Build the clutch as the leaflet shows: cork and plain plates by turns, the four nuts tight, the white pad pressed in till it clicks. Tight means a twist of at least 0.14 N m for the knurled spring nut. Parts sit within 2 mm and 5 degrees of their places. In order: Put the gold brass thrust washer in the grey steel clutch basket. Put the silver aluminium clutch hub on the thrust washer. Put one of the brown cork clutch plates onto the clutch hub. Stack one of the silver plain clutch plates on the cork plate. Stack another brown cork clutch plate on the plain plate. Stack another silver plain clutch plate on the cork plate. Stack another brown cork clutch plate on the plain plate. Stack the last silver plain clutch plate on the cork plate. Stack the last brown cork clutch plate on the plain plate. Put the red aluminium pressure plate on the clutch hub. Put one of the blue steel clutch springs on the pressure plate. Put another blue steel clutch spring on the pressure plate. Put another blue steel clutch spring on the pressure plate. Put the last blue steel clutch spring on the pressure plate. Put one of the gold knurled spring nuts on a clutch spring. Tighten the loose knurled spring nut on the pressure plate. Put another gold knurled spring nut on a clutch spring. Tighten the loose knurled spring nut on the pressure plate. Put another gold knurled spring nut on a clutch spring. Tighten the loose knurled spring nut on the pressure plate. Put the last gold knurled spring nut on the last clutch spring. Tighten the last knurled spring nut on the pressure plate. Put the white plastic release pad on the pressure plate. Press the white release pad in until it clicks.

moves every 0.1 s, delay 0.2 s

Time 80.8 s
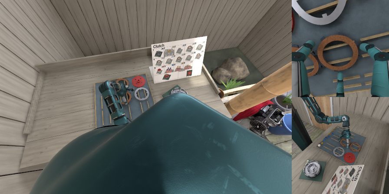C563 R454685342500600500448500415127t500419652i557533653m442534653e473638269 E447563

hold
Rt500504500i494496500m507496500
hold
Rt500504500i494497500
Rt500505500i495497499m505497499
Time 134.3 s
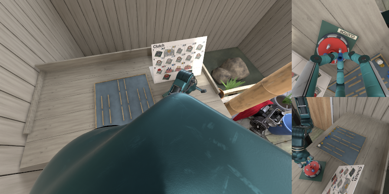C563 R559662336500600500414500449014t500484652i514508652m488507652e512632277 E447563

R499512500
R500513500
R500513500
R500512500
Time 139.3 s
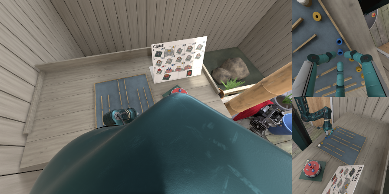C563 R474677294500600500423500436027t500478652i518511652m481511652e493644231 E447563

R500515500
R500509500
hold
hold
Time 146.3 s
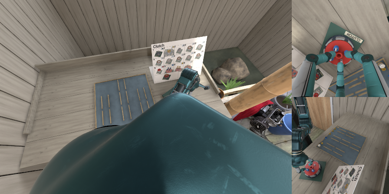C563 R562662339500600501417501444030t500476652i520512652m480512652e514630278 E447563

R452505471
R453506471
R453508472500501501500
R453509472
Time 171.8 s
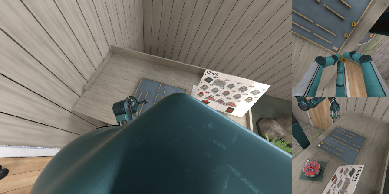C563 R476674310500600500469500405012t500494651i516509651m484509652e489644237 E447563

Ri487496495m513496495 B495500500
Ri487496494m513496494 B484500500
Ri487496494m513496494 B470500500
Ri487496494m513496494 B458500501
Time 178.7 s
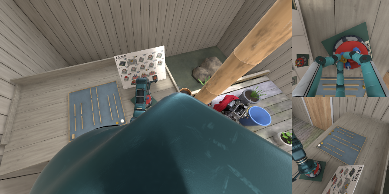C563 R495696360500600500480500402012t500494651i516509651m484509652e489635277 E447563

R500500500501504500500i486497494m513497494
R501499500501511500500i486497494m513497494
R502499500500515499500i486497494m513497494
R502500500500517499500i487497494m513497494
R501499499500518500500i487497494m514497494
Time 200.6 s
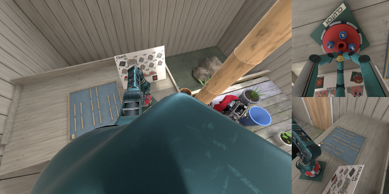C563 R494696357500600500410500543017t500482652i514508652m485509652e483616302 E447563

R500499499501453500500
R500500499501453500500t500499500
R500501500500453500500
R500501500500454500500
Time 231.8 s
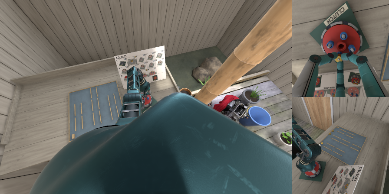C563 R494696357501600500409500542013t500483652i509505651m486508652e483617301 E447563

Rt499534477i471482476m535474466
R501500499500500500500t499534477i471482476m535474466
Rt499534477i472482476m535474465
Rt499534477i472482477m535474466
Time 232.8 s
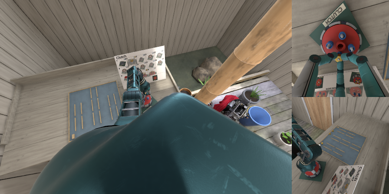C563 R494696357501600500410501544013t500482652i509505651m486508652e483615303 E447563

R501500500500461500500t500499499m499501499
R501501500500458500500t500498500i500500499m498501500
R500501500501458500500t500498500i500500499m498501500
R500500499501458500500t500501500m499500500
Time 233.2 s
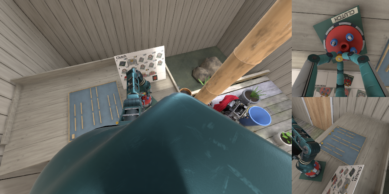C563 R494696357500600500400500508019t500480652i513507652m484509652e483624295 E447563

R500500499500458500500t500501500i499500499
R501500500500460500500i499499499
R501500500501473500500
R500500500501489500500
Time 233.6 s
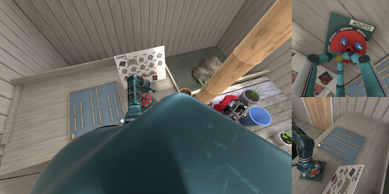C563 R494696357500600500415500447021t500479652i513508651m483510652e484632282 E447563

hold
Ri498499499
hold
hold
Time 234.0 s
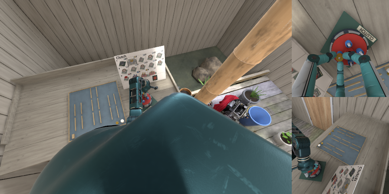C563 R494696357500600500431500428021t500479652i514508651m483510652e486635278 E447563

Ri497498499
R500500501
hold
Ri497498498
hold
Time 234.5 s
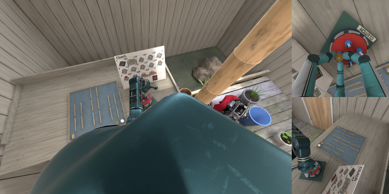C563 R494696357500600500430500428021t500479652i513508651m483510652e486635279 E447563

hold
Rt500504500i502501501m503498500
hold
R500500500500501500500t500499500i502501501m504498500
R499501500500503500500t500498500m504498500
R499501500500506500500t500505498i496498498m504498498
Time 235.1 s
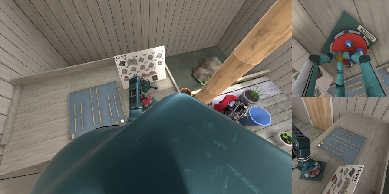C563 R494696357500600500430500428020t500481653i515509652m484509652e486635279 E447563

R500500500500510500500t500512495i488493494m511493493
R500500500500518500500
R500500500500525500500t500512495i487492493m513493492
R500499500500529500500t500514494i485491491m515491491
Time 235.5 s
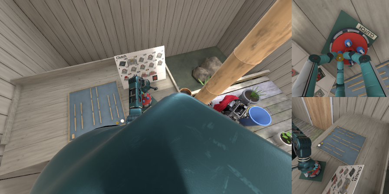C563 R494696357500600501424500435017t500482652i514508651m487507652e485634280 E447563

R500499499499528500500t500515493i483491490m516491490
R500499499499517500500t500515493i482490489m517490489
R500499500500506500500t500517491i480489487m520489487
Rt500519490i477487485m522487485
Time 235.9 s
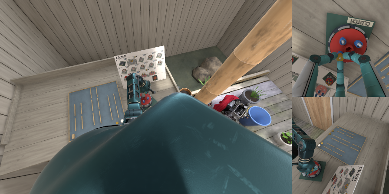C563 R494696357500600500405500469015t500483652i514508651m487507651e483630286 E447563

R500499499t500520489i476487484m523487484
R500499499500502500500i476487484
R500500499500514500500i476487484
R500500500500524500500
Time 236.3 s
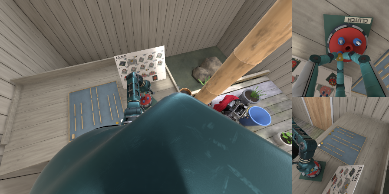C563 R494696357500600501403500474015t500483652i514508651m488507651e483629287 E447563

R501499499499519500500
Ri476487484m521489486
hold
hold
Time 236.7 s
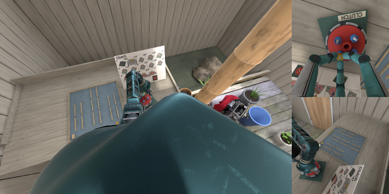C563 R494696357500600501400500497014t500483652i514508651m489506650e483626292 E447563

R500500498500514500500t500529482i466481472m530483475
R500500498500525500500t500531480i464480469m532482472
R500500499500519500500t500531479i465480469m533481471
Ri465481469
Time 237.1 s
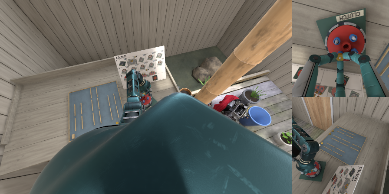C563 R494696357500600500400500506014t500483652i513508651m489507651e483624294 E447563

Rm534481471
Ri465481469m534481471
R500499499500503500500t500529482i466482472m532482474
R500499499500515500500t500526484i469483475m529484477
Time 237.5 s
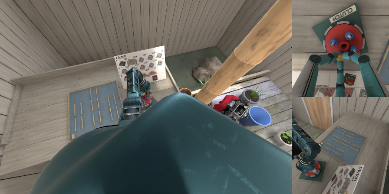C563 R494696357500600501402500522013t500484651i513507651m488507651e483621297 E447563

R500499499500525500500t500525486i471485478m527485480
R500499499499519500500t500523486i472485479m526486481
Rt500524486i473486480m523487483
Rt500524487i474486482m522488485
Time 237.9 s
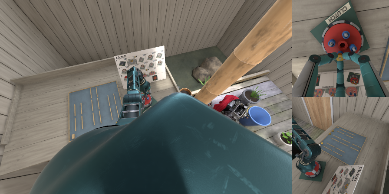C563 R494696357501600501408500539014t500483652i513508651m489506650e483617301 E447563

Rt500523487i475487482m521489486
R500499499500500500500i475487482m520489486
hold
hold
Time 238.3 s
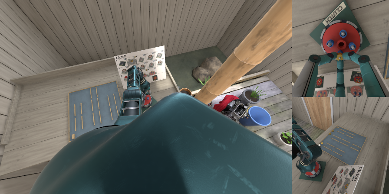C563 R494696357501600500411500545014t500482652i513508651m490506650e483614304 E447563

hold
Rt500520489i478488486m517491489
Rt500509496i490495495m508496496
Rt500499500i500500501m499500500
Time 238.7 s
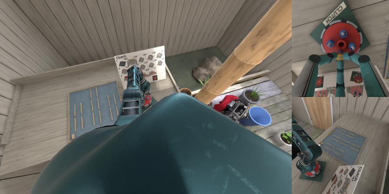C563 R494696358501600500410501544014t500482652i513508651m490506650e483614304 E447563

Rt500499500i501500500
Rt500499500i501501500m499501500
Rt500499499i502501499m499500499
Rt500497499i503502499m498501499
Rt500497500m498501499
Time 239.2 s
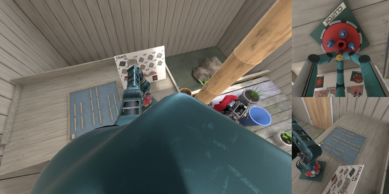C563 R494696358501600500411501545019t500479653i515509652m487508651e483614304 E447563

Rt500499500i502501500m498501499
Rm499500500
Ri502501501m497502501
R499492499t500499500m496502502
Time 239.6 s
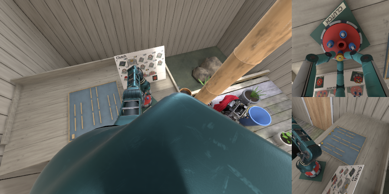C563 R494696358501600500411501545024t500477652i518510651m485509650e483614304 E447563

R498483498500499501500i502501501
R491482494500497501500m497502501
R482487490500494500500i501501501
R471495485500490499500
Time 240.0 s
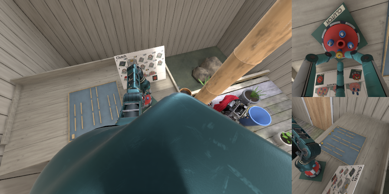C563 R493691357500600500410500544029t500476652i519511652m481511652e483617301 E447563

R461502480500487500500
R455505476500485500500
R454505473500483500500
R455505472500483500500
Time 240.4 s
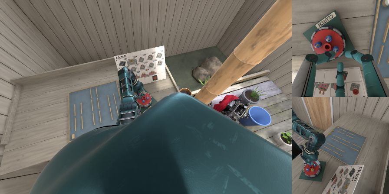C563 R480690350500600501404500529031t500476652i520512653m479512652e478625292 E447563

R456506471499483500500
R456507471499483500500
R457507470500484501500
R458507469500484501500
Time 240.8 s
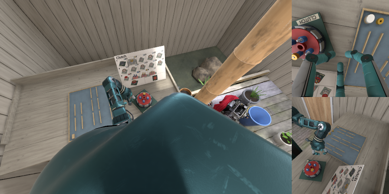C563 R460692338501600500400501503031t500476652i520512653m479512652e470632280 E447563

R459507467499484501500
R460506466499484500500
R460505466500484500500
R461506465500484501500
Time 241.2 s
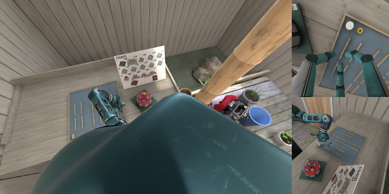C563 R442695324500600500402500479031t500476652i520512653m479512652e466636269 E447563

R462506464500484501500
R463506462499483500500
R464506462499483500500
R465506462500484501500
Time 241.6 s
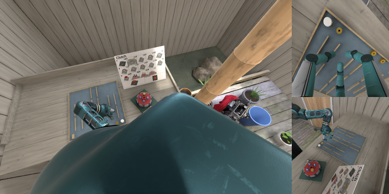C563 R425698308501600501410501456031t500476652i520512653m479512652e461637261 E447563

R465506461500484501500
R469507463499485501500
R474508468499487501500
R483512478499490500500
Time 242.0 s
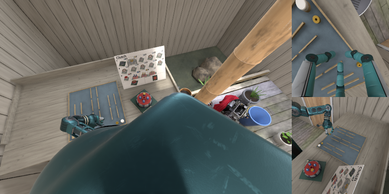C563 R409700291501600501424501435031t500476652i520512653m479512652e457637254 E447563

R491515488499493500500
R496512496500496501500
R499505499
hold
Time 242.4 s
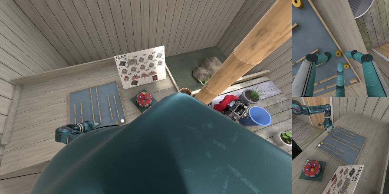C563 R403706283501600500434500425031t500476652i520512653m479512652e453636250 E447563

hold
hold
hold
R500499501
hold
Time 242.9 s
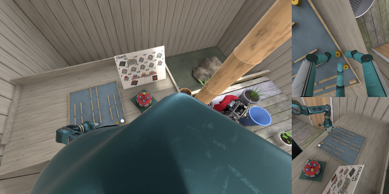C563 R403706283500600501434500425031t500476652i520512653m479512652e453636250 E447563

hold
hold
R501509500
R501517501
R500518501
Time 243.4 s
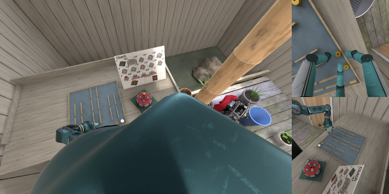C563 R403706283500600501434500425031t500476652i520512653m479512652e453636250 E447563

R500515500
R500509500
hold
Rt500500501
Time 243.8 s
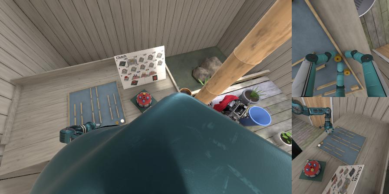C563 R403713283500600500434500425031t500476652i520512653m479512652e451635251 E447563

hold
Rt500501501i497498500m501499501
R500501500499500500500t500505500i495497499m503498500
Rm504498500
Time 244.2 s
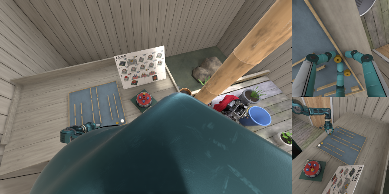C563 R403714283500600501434500425030t500477652i520512653m480512652e451635251 E447563

Rt500506500i495497500m504497500
Rt500503500m501499500
Rt500499500i496498500m499500500
Ri495497500
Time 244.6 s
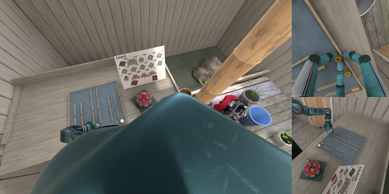C563 R403713283500600500434500425021t500481653i515509653m482510653e451635251 E447563

Rt500504498i497498498m505497498
R500502499t500508497i493496496m509495496
Rt500511496i490494493m513492494
R500500500m512493494
R500490500i492495496m511493495
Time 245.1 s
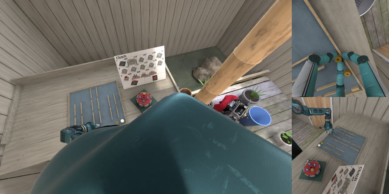C563 R403714283500600500434500425019t500481652i512507652m483510652e451635251 E447563

R500479500500499500500i495497498
R503471502500498500500i498499499m511493494
R509471505500497500500i499499500m511492494
R520478512500496500500t500510496m511491494
